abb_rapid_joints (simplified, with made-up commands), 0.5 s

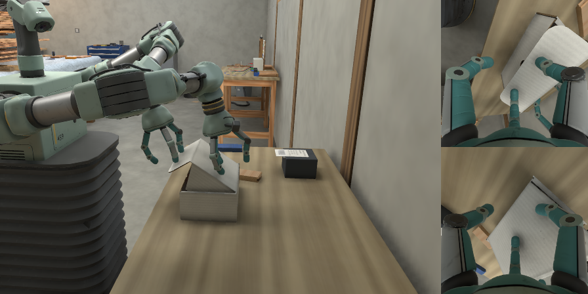R joints 105 17 -98 85 -120 98 33, 591 -48 147, 27 0 -96, -96 -10 -27, 81, tips 0 -48 147, 42 24 147, -41 26 147. L joints 121 11 -107 121 -110 84 143, 415 -6 147, 31 0 -95, 47 87 15, 80, tips 0 48 147, 42 -24 146, -41 -24 147. Torso joints 264. Base. Camera 637 -989 503, -7 95 -31, 100 8 1
T_ROB_R: MoveAbsJ [105.4,16.7,-98.1,85.1,-119.6,97.9,32.6], v10, fine, tool0;
T_ROB_R: g_MoveTo 80.6;
T_ROB_R: Set_thumb [0.0,-47.9,146.8];
T_ROB_R: Set_index [41.8,24.0,146.6];
T_ROB_R: Set_middle [-41.1,26.0,147.2];
T_ROB_L: MoveAbsJ [121.5,10.6,-106.8,120.5,-110.4,84.4,143.1], v10, fine, tool0;
T_ROB_L: g_MoveTo 79.6;
T_ROB_L: Set_thumb [0.0,47.9,146.9];
T_ROB_L: Set_index [41.8,-23.8,146.4];
T_ROB_L: Set_middle [-40.9,-24.0,146.6];
Set_torso [264.2];
Set_base [0.0,0.0,0.0];

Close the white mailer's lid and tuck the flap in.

T_ROB_R: MoveAbsJ [105.4,16.5,-98.2,84.9,-119.7,97.9,32.5], v10, fine, tool0;
T_ROB_R: g_MoveTo 83.5;
T_ROB_R: Set_thumb [0.0,-48.1,146.8];
T_ROB_R: Set_index [41.6,24.1,147.3];
T_ROB_R: Set_middle [-44.8,27.6,147.2];
T_ROB_L: MoveAbsJ [117.9,8.8,-112.5,119.8,-122.0,82.1,148.6], v100, fine, tool0;
T_ROB_L: g_MoveTo 79.9;
T_ROB_L: Set_thumb [0.0,48.0,146.9];
T_ROB_L: Set_index [41.9,-23.8,146.3];
T_ROB_L: Set_middle [-41.1,-24.2,146.6];
Set_base [0.1,0.0,0.0];
